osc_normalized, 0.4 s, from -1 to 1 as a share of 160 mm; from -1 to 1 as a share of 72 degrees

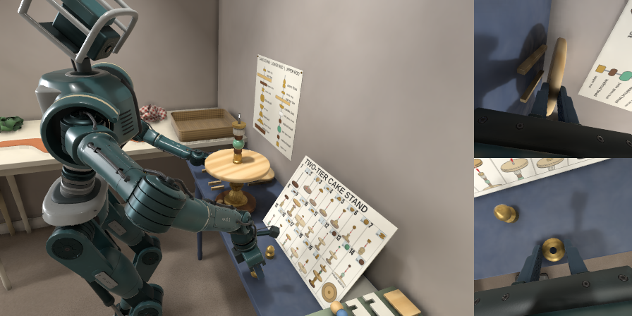R 473 -342 40, 34 5 -94, 10 -99 -1, 37. L 575 238 67, 96 -21 -20, 20 -3 98, 16. Base. Camera 230 -950 735, 24 86 -45, 97 -24 4

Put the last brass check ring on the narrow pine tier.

[-0.019, 0.337, 0.447, -0.006, -0.001, 0.045, 0.55, 0.000, 0.000, 0.000, 0.000, 0.000, 0.000, 1.00, 0.000, 0.000, 0.000]
